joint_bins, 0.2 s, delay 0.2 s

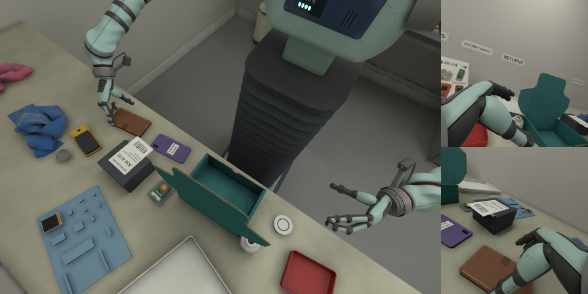R joints 5 65 -21 82 118 -46 -9, 415 -421 55, -6 44 -90, 99 14 0, 60, tips 13 -11 103, 13 88 104, 5 36 63. L joints -8 67 -29 115 19 20 84, 363 231 174, 20 -92 -35, -95 -11 -28, 81, tips 13 10 103, 18 -89 104, 3 -89 105. Torso joints 344. Base. Camera 611 59 638, -42 -22 -88, -55 83 6

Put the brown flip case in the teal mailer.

129 127 128 127 129 127 127 190 128 128 128 128 128 128 128 128 128 128 128 128 128 128 128 128 255 128 128 128 128 128 128 128 128 128 128 128 128 128
